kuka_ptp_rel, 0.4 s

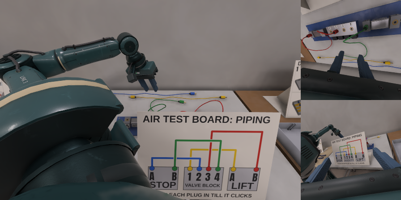R joints -1 50 31 111 -45 86 -44, 352 -298 335, 20 98 -10, 96 -21 -16, 110. L joints 100 107 -93 120 93 -74 44, 349 461 212, 37 -12 -92, -46 84 -29, 36. Torso joints 507. Base. Head 55 40. Camera 78 70 544, 43 63 -64, 82 -57 0

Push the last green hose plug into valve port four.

L: PTP_REL {A1 -2.30, A2 -12.63, A3 1.28, A4 -12.87, A5 2.90, A6 -1.32, A7 27.21}
